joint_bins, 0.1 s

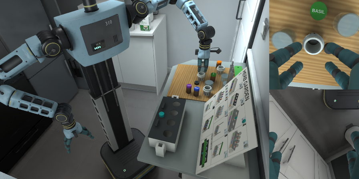R joints -10 84 -50 128 -141 53 149, 212 -318 -5, 0 0 -100, 0 100 0, 112, tips 19 -66 131, 19 66 131, -19 66 131, -19 -66 131. L joints 33 101 -68 107 -90 55 -41, 312 503 104, -1 -1 -100, 66 -76 0, 37, tips 18 27 131, 19 -27 131, -19 -27 131, -19 27 131. Torso joints 904. Base. Camera 906 -324 761, -68 38 -62, 57 81 -14

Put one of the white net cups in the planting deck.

128 128 128 128 128 128 128 255 128 128 128 128 128 128 128 128 128 128 128 128 128 128 128 128 128 128 128 86 128 128 128 128 128 128 128 128 128 128 128 128 128 128 128 128
